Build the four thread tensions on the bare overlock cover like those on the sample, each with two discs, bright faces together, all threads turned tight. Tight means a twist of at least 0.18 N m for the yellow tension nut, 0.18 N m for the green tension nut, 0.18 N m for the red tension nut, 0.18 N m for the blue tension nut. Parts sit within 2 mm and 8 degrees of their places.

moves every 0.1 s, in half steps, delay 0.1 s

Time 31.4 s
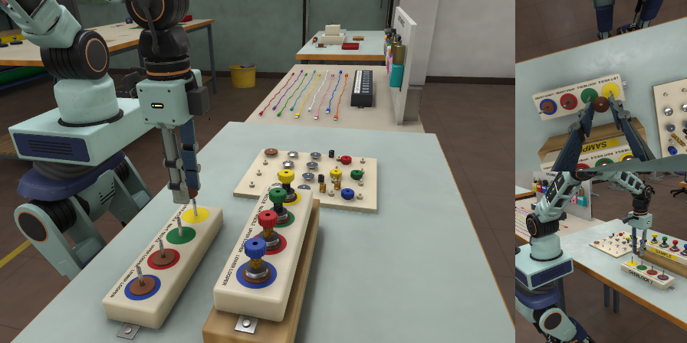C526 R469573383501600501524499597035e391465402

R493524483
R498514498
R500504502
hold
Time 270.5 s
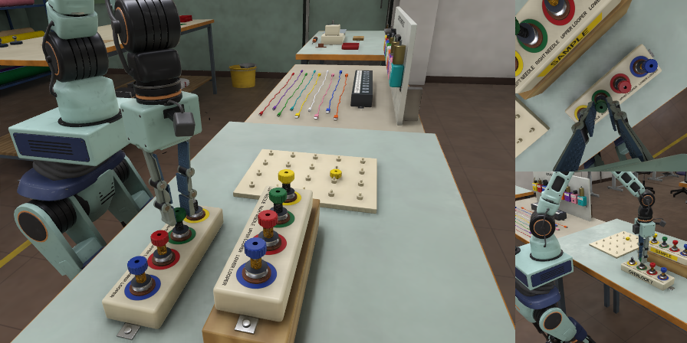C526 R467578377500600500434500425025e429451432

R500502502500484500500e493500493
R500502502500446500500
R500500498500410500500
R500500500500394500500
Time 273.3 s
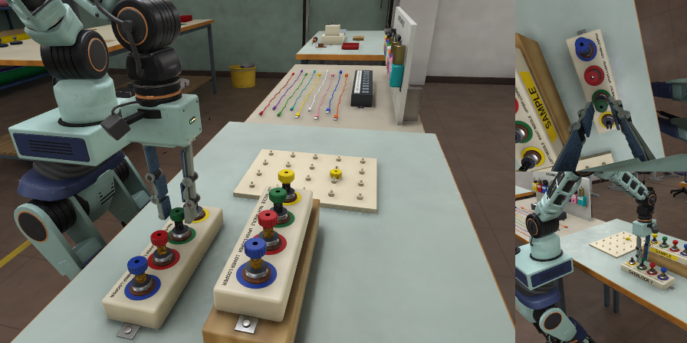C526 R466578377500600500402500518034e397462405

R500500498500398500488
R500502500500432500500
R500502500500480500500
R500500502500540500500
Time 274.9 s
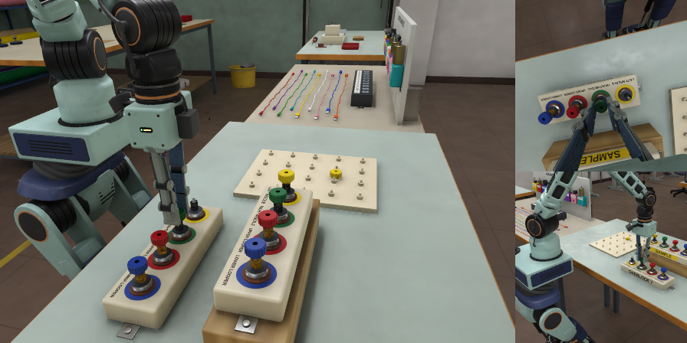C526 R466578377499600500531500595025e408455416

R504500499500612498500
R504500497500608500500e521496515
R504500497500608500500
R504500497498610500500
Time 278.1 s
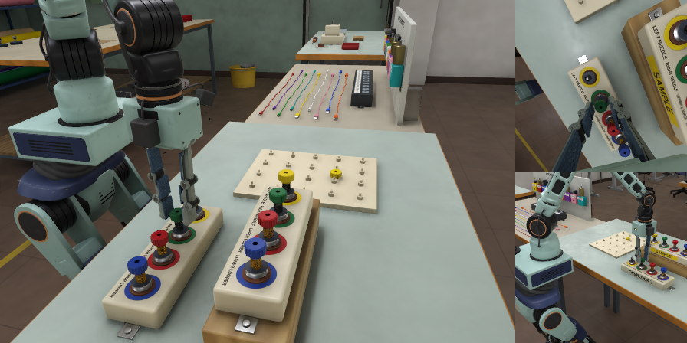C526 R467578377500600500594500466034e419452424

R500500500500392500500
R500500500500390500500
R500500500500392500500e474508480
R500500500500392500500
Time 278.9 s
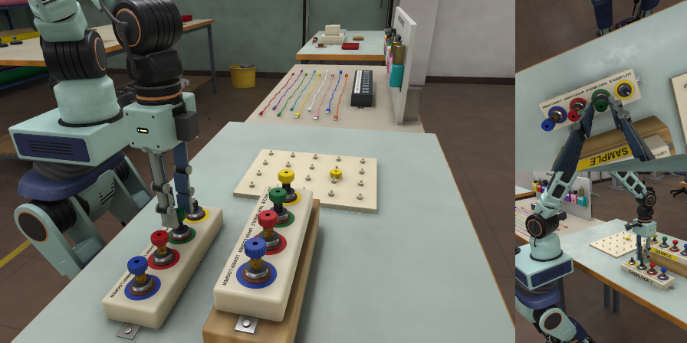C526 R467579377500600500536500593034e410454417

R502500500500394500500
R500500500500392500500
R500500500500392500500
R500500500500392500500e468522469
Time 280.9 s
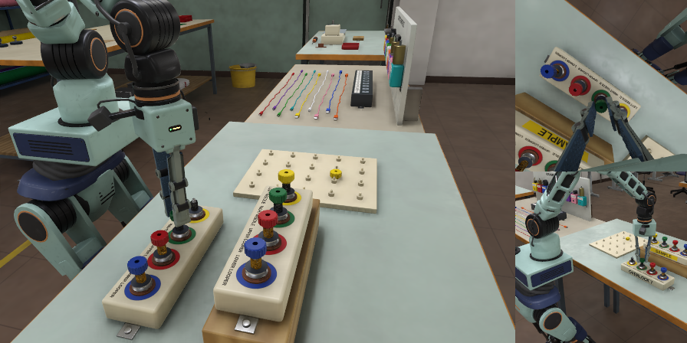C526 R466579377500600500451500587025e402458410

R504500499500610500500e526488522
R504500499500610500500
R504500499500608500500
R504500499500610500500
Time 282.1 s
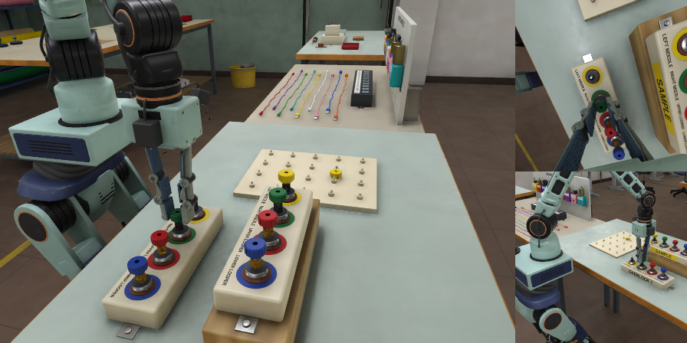C526 R467579377500600500591500458025e419452424

R500500498500610500500
R500500500500608502500
R500500500500610502500
R500500500498610500500e514498512
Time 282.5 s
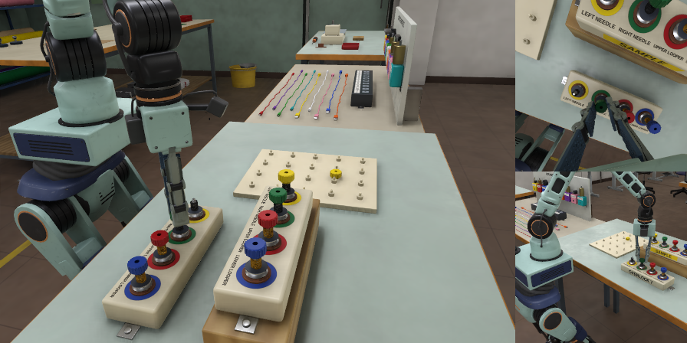C526 R467579377500600501530501405025e423452427

R500500500498610500500
R500500500500610500500
R500500500500602500500
R500500502500562500500
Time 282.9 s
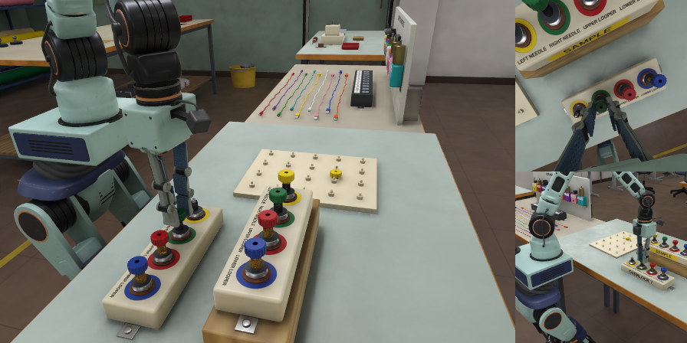C526 R467579377500600500450500414025e427451430

hold
hold
hold
R500500502500496502509
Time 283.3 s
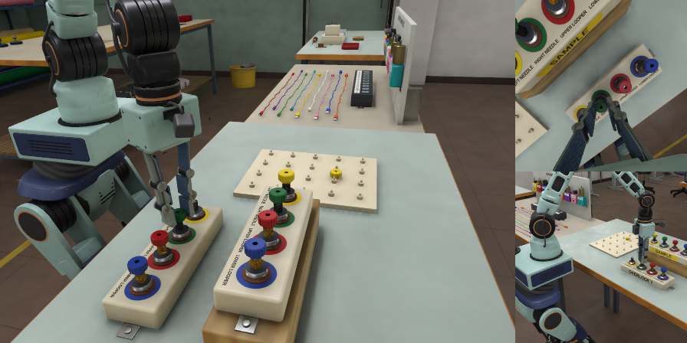C526 R467579377500600500434500424025e428451431

R500500502500486502500
R500500502500448500500
R500500498500410500500
R498500498500394500500e476502482
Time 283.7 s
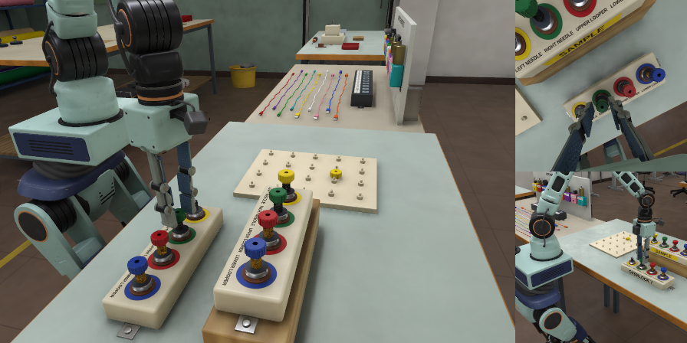C526 R467579377500600500458500409034e428451431

R500500500502392500500
R500500498502392500500
R500500498500392500500
R500500500500392500500
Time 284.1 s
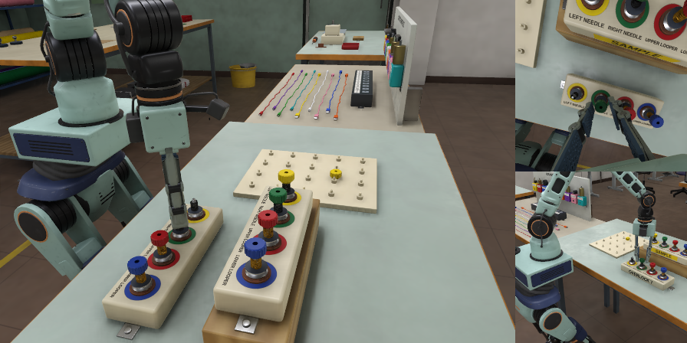C526 R467579377500600500538500407034e423452427

R500500502500394500500
R500502500500394500500e476502482
R500500500500392500500
R498500498502392500500
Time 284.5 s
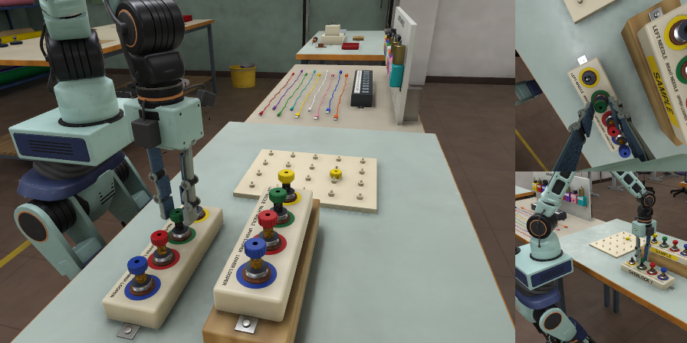C526 R467579377499600499594500465034e419452424

R500500500502392500500
R500500500500392500500
R500500500500392500500e474506480
R500500500500392500500
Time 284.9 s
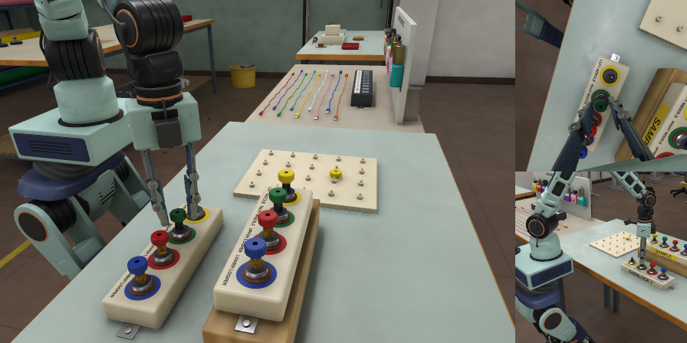C526 R467579377500600500593500536034e415453421

R500500498500392500500
R500500502500392500500
R500500502500394500500e471510477
R500500500500392500500
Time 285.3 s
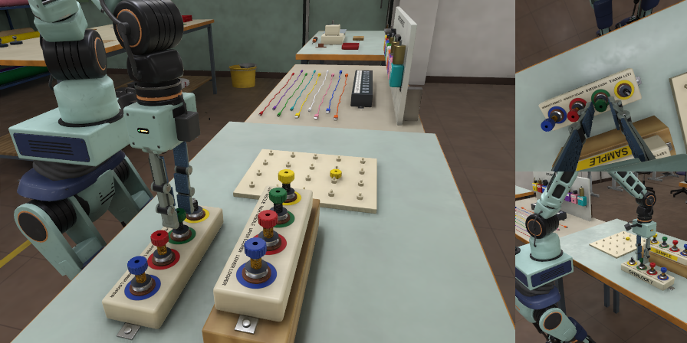C526 R467579377500600500527500596034e410454416

R500500498500392500500
R500500500500392500500
R500500500500394500500
R500500500500394500500e468522469
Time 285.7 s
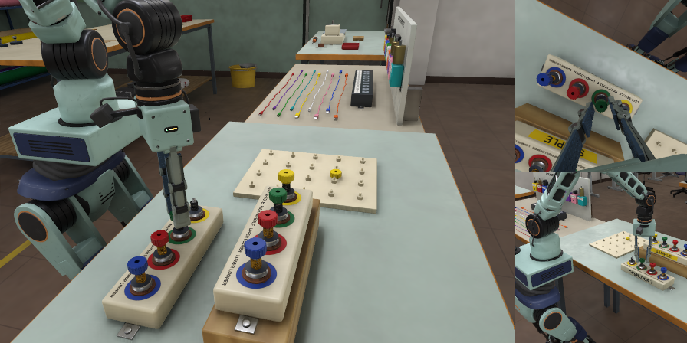C526 R467579377500600500447500585034e404457411

R500500500500394500500
R500500498500392500500
R500500500500392500500
R500500500500390500500e468532467
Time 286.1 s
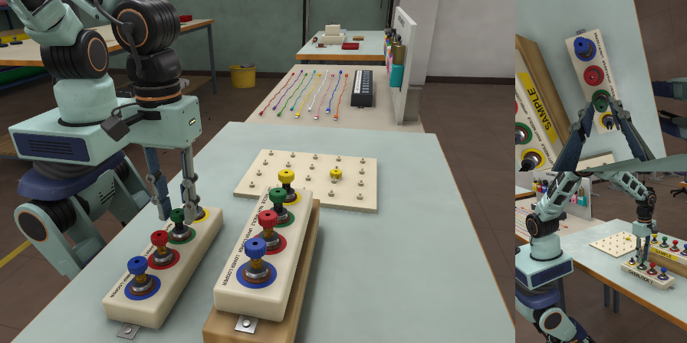C526 R467579377500600500402500519034e397462405

R500500500500400500466
R500500498500434500500
R500500500500472500500
hold
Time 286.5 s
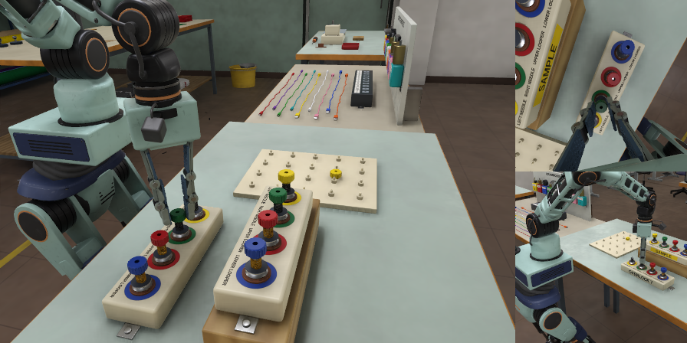C526 R467579377500600500409500459025e391468399

hold
hold
hold
R500502500500542500500
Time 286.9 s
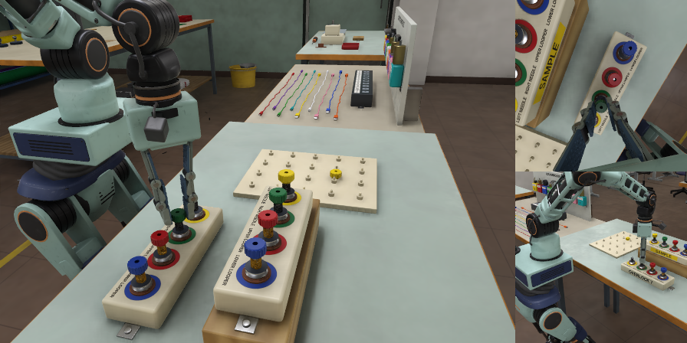C526 R467579377500600500409500458024e391468399

R500502500500584500500
R500502502500598500500e525474526
R500502502500600500500
R502502502500600500500
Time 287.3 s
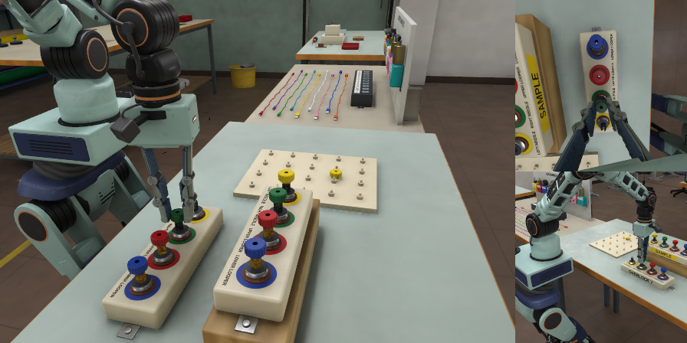C526 R466579377500600500401500517024e395464403

R502502502500598500500
R502502502502600500500
R502502502502600500500e524484522
R504502501500600500500
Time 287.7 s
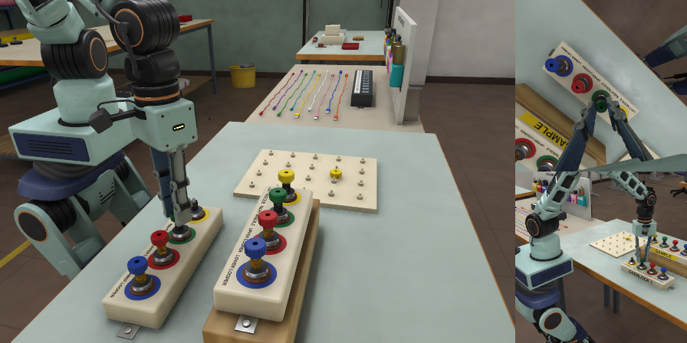C526 R466579377500600500440500580024e401459409

R504502501500600500500
R504502501500600500500
R504502499500598500500e523492516
R504502499500600500500
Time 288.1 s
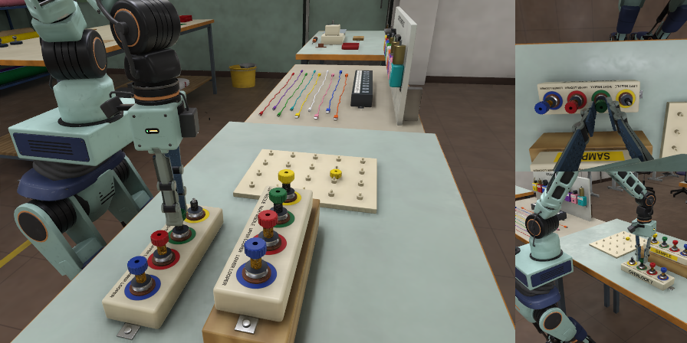C526 R466579377500600500512500599024e407455415

R504502499500600500500
R504502499500600500500
R504502497500600500500
R504502497500600500500e518498511
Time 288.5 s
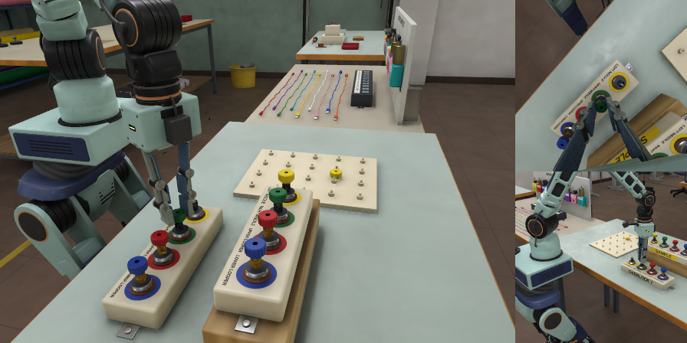C526 R466579377500600500578500563024e412453419

R504502497500598500500
R504502497500598500500
R502502498500596500500
R502502498498570500500
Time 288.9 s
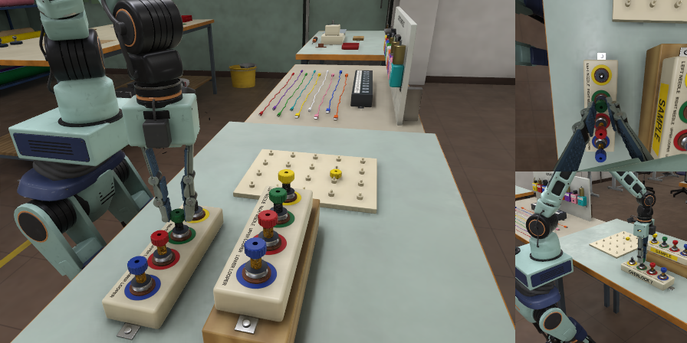C526 R466579377500600500600500493024e417452422

R502502498498544500500
R502502498500532500500
R500502498500530500500
R500502498500530500500
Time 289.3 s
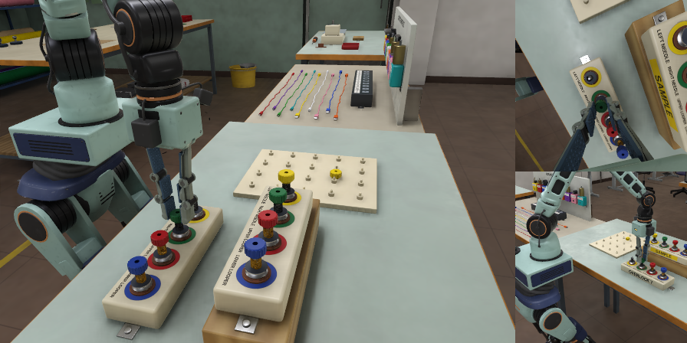C526 R467579377500600500591500458024e419452424

R500502498500530500500
R500502498500530500500
R500502498500530500500
R500502498498530500500e500500500
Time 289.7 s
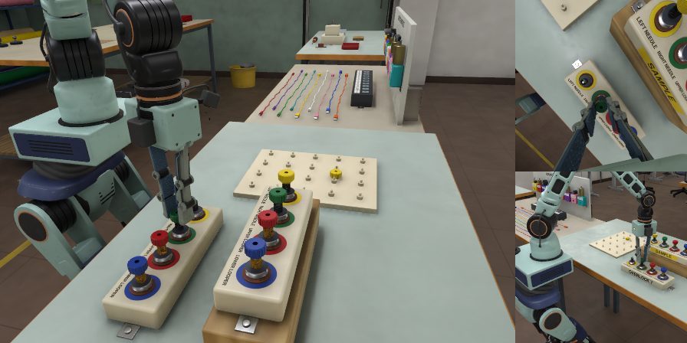C526 R467579377500600500579500438024e421452425

R500502498498530500500
R500500500500500500500
hold
hold
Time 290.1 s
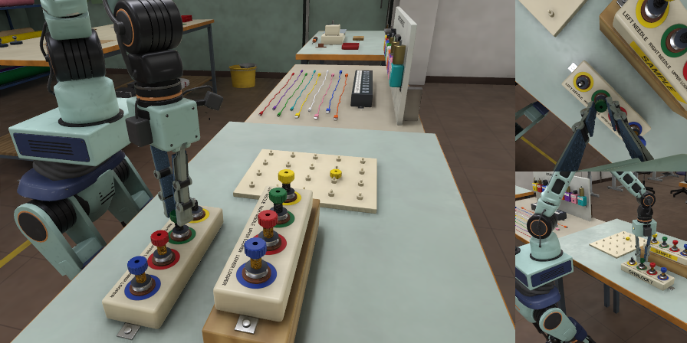C526 R467579377500600500571500430024e421452425

hold
hold
R500500500500498500510
hold
hold
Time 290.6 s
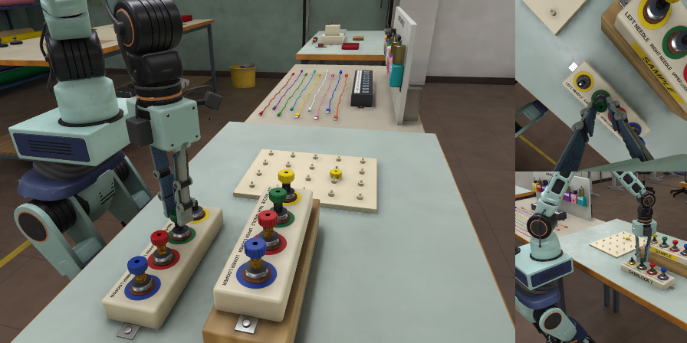C526 R467579377500600500573500432029e420452425

hold
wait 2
R500486500
R500470500500496500500
R502460502500484500500
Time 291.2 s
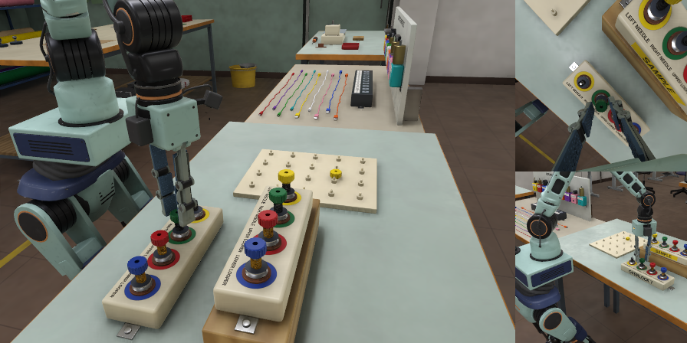C526 R467577377500600500573500432034e420451426

R505458503500470500500
R510458508500464500500
R517460513500464500500
R521464515500464500500
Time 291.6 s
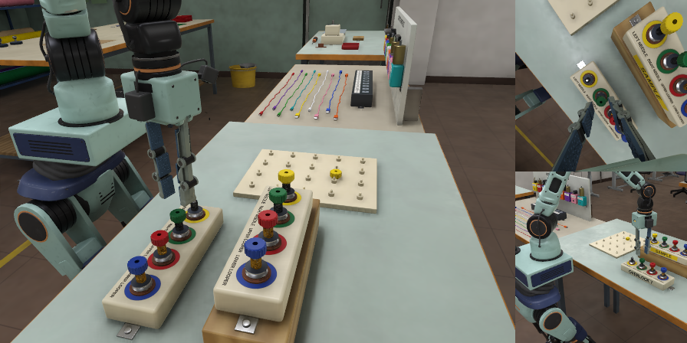C526 R468568378500600500585500448034e417449430

R526468518502464500500
R528474521502464502500
R531478523500464500500
R533482525500462500500
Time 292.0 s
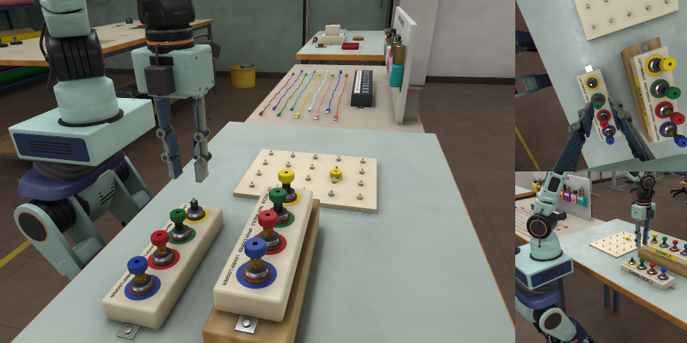C526 R472562381500600500595500470034e417447433

R535484526500462500500
R535488526500464500500
R535490526500464500500
R535492526500464500500
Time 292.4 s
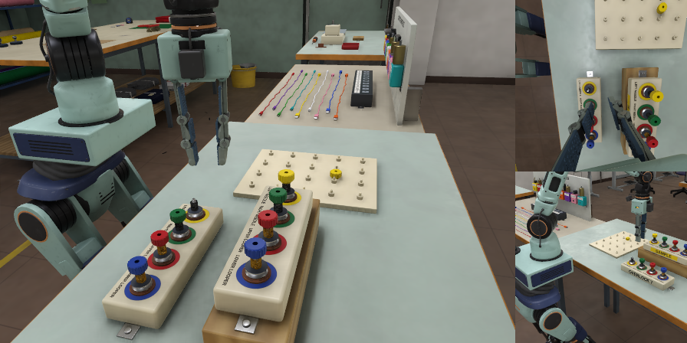C526 R481557388500600500600500501034e418447434

R535494528502464500500
R535496528502464500500
R535498528500464500500
R535500526500464500500
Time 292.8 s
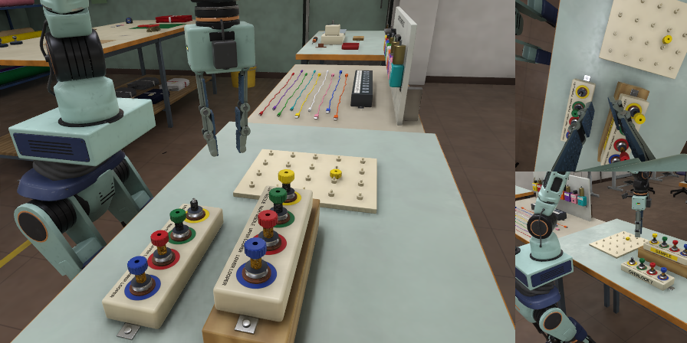C526 R488556394500600500596500529034e420448434

R537500526500464498500e510508488
R535502526500464498500
R535504526500464500500
R537504528500464500500
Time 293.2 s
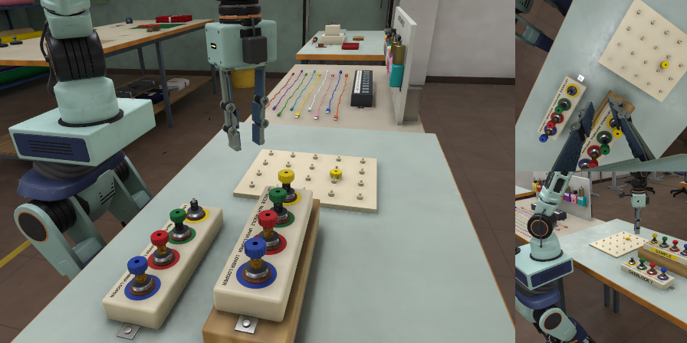C526 R496556400500600500584500555034e423449432

R535506528500464500500
R535506526500464500500
R535506526502464500500
R535508528502464500500
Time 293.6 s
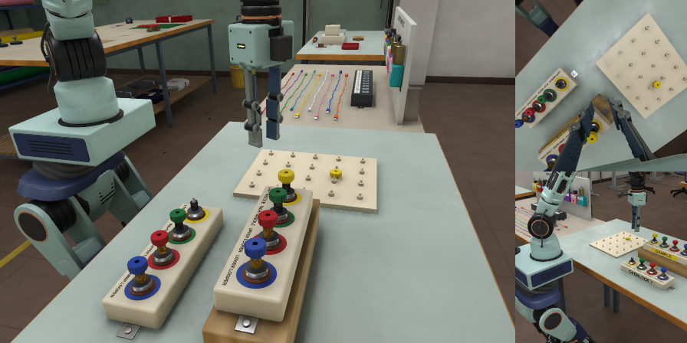C526 R504557406499600500565501576034e428452430

R535508526500464498500
R535510526500464498500
R535510526500464500500
R535512526500464500500
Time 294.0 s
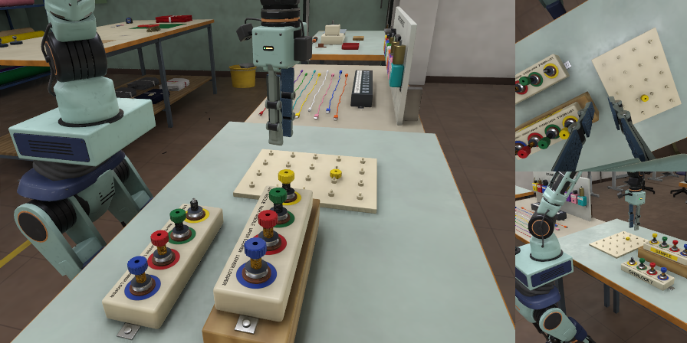C526 R512559412500600500541500591034e433455427

R535512526500464498500e523520484
R533512527500464498500
R533514525500464500500
R533516527500464500500
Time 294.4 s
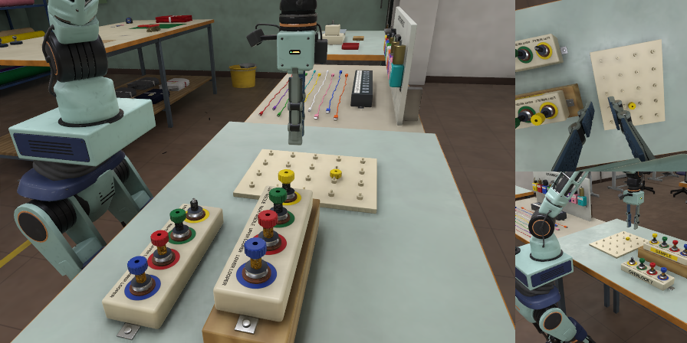C526 R520562418500600500515500599034e438459425

R535516526500464500500
R533516525500464500500
R533518525500464498500
R533520525502464498500
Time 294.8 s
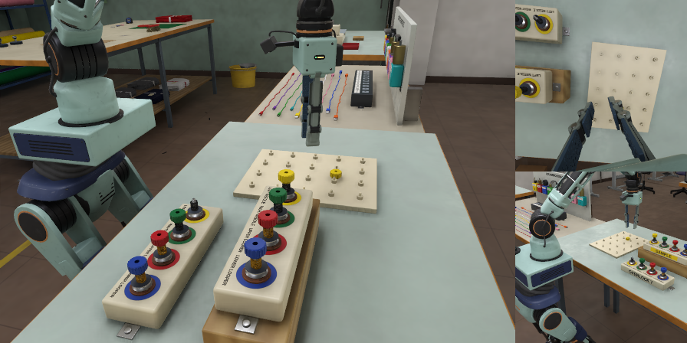C526 R527565423499600500487500599034e445464423

R533520525500464500500
R531524523500464500500
R531526523500464498500
R528526521500464498500
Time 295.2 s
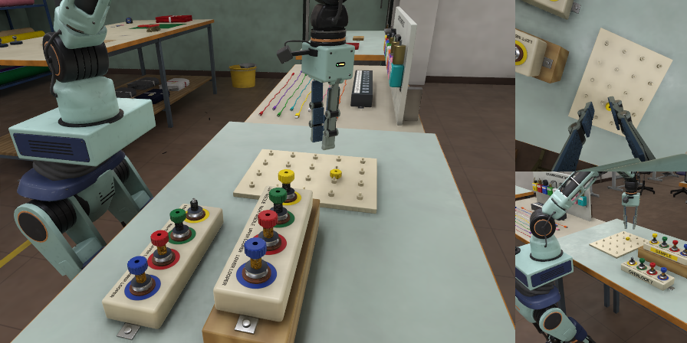C526 R534570429499600500460500591034e452470422

R526528522500464500500
R526530520500464500500e527534491
R524534518500464500500
R519538513500466498500
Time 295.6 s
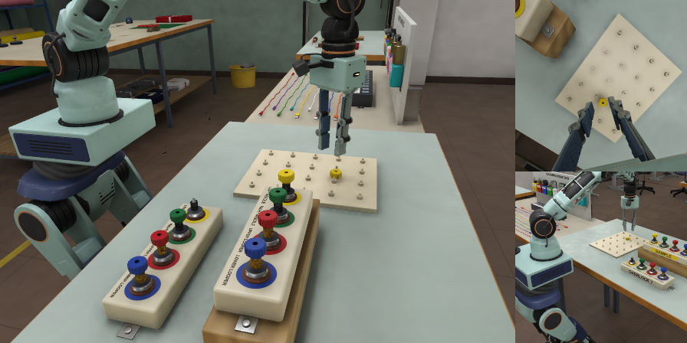C526 R540576434499600500436500576034e458477421

R514540512500468498500
R507536505500480500500
R502528502
R500516500
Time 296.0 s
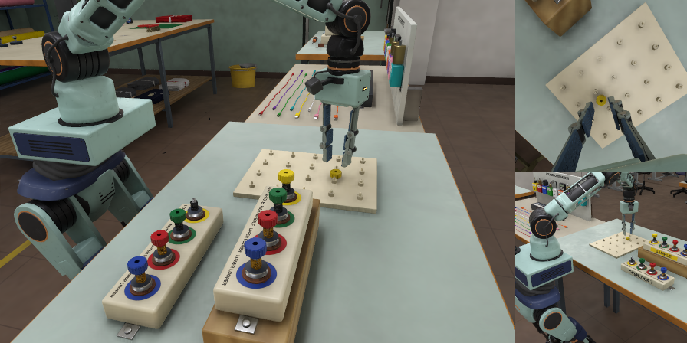C526 R543584436499600500420500560034e463483421

hold
hold
hold
R500508500
R500518500500502498500
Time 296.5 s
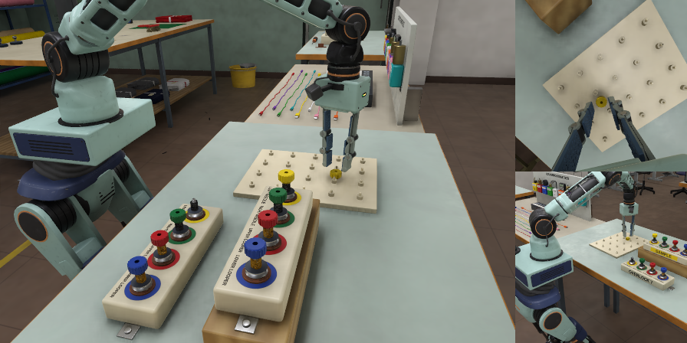C526 R543587436500600500420500560034e463484420

R500524500
R498522500
R498516500
R500510500
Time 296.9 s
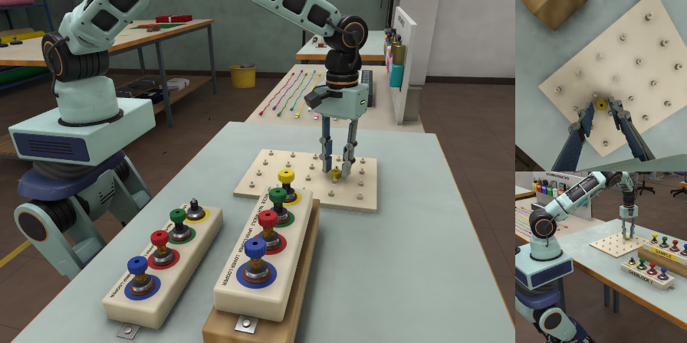C526 R543591436500600500421501561034e464485420

R500506500
hold
R500500500
R500500500502500500466
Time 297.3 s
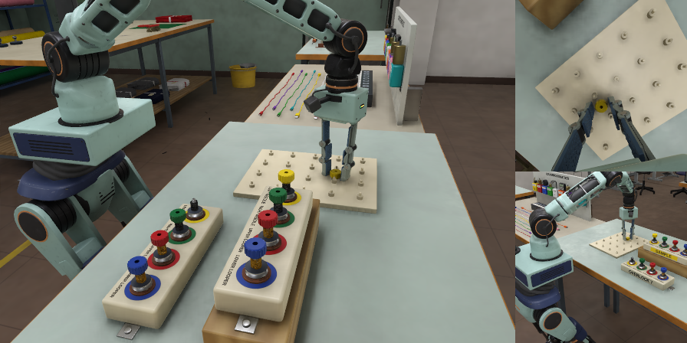C526 R543592436500600500421501561034e464486420

hold
hold
hold
hold
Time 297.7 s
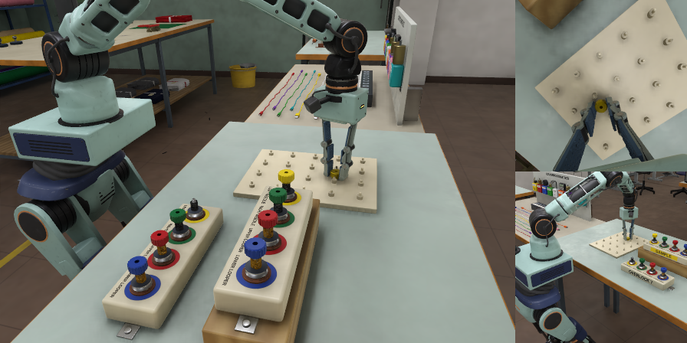C526 R543592436501600501421500561025e464486420

hold
hold
hold
R500484500
R498466498500502500500
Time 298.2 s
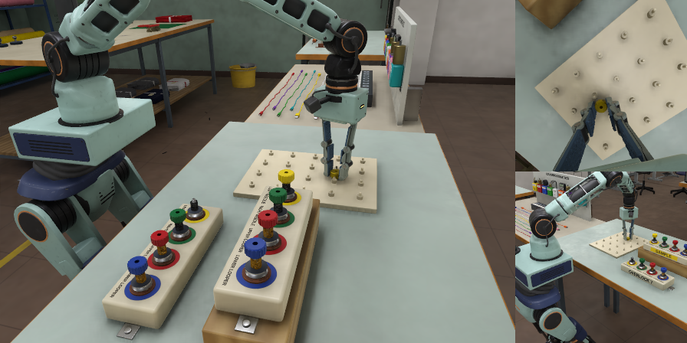C526 R543592436501600500421500561024e464486420

R486446492500512500500
R473436483500522502500
R452438470500528502500e448450491
R432448461500532500500e433442488
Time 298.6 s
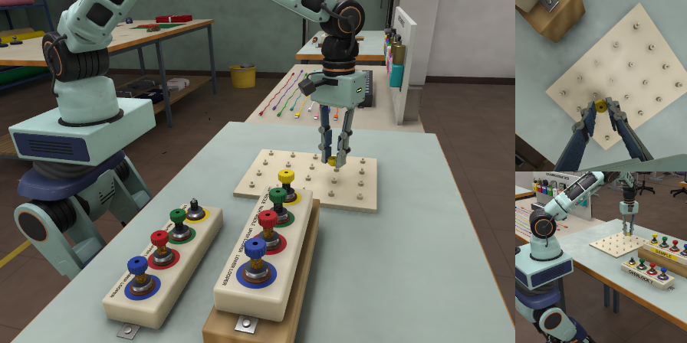C526 R541584435501600500425500566024e459479420

R421458453500536500500e425440491
R418466452500536502500e428446497
R418472452500536502500e431452502
R416476450500536502500
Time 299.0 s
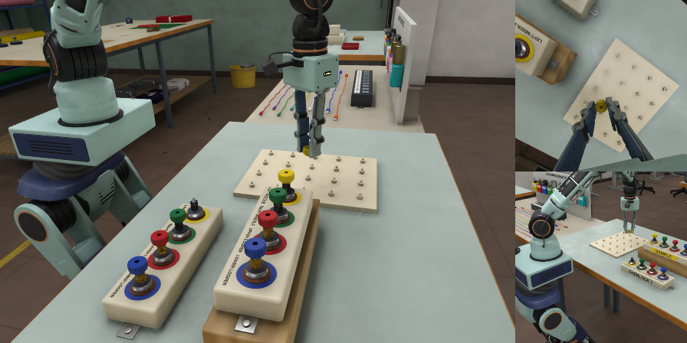C526 R524572424501600500447501585024e443466418

R416480450500536502500
R416484448500536502500
R414488448500536502500
R412490449500536502500
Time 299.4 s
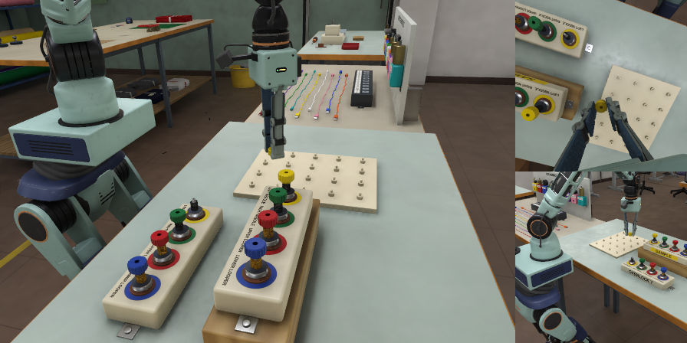C526 R505568413501600500473500596024e427456421

R412496449500536502500
R414500448500536502500
R416508448500536502500
R418518450500534502500
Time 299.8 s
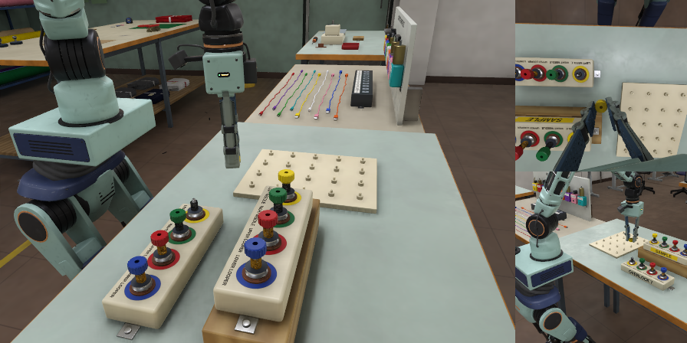C526 R486566402501600500500500600024e415450427

R434530461500530500500
R452536472500524500500e487504486
R475536484498514502500e496508480
R493528495
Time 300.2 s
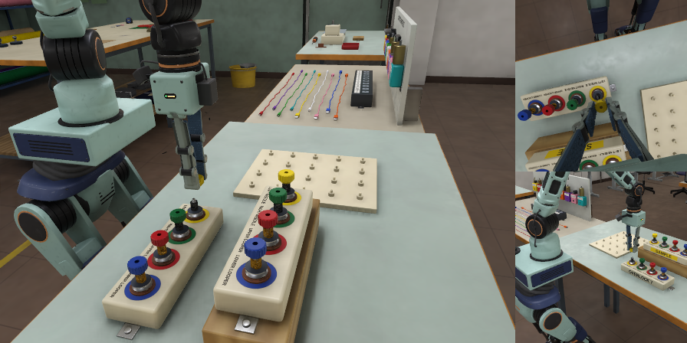C526 R471572393501600501524499597024e410449427

R500514502
hold
hold
R500500500
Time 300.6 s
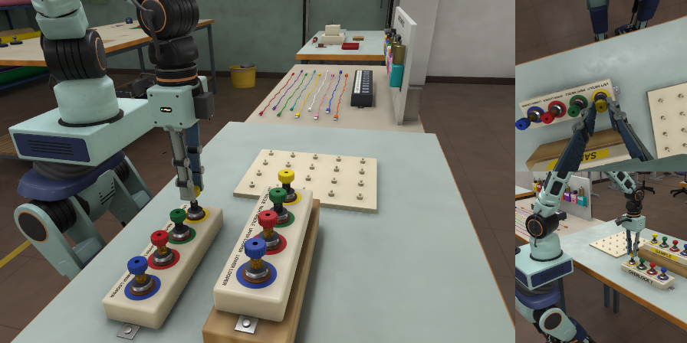C526 R470576392500600500525500597024e411450425

hold
R500504498
R500506498
hold
R500504500
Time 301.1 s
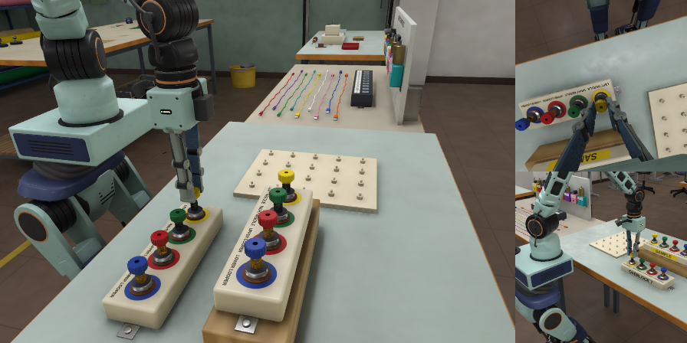C526 R470577392500600500525500597024e411450424

R500504500
R500506500
hold
R500500500
